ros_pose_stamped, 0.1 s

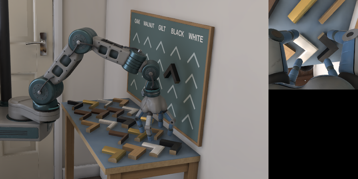R 631 -209 71, 15 7 -99, 88 -46 10, 99, tips 0 -59 157, 58 0 157, 0 59 158, -58 0 157. Base. Camera 406 -1628 641, 9 96 -27, 100 -7 5
pose: {position: {x: 0.6312, y: -0.2091, z: 0.0713}, orientation: {x: 0.852, y: 0.517, z: 0.081, w: 0.010}}
gripper: {position: 0.0994}
thumb: {thumb_x: 0.0000, thumb_y: -0.0593, thumb_z: 0.1573}
index: {index_x: 0.0584, index_y: 0.0000, index_z: 0.1572}
middle: {middle_x: 0.0000, middle_y: 0.0591, middle_z: 0.1576}
ring: {ring_x: -0.0584, ring_y: 0.0000, ring_z: 0.1572}
base: {forward: 0.0000, left: 0.0000, turn_left: 0.000}

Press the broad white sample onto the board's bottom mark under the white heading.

pose: {position: {x: 0.6227, y: -0.2254, z: 0.0491}, orientation: {x: 0.855, y: 0.518, z: 0.001, w: -0.011}}
gripper: {position: 0.0993}
thumb: {thumb_x: 0.0000, thumb_y: -0.0591, thumb_z: 0.1573}
index: {index_x: 0.0582, index_y: 0.0000, index_z: 0.1568}
middle: {middle_x: 0.0000, middle_y: 0.0595, middle_z: 0.1576}
ring: {ring_x: -0.0582, ring_y: 0.0000, ring_z: 0.1568}
base: {forward: 0.0001, left: 0.0000, turn_left: 0.000}
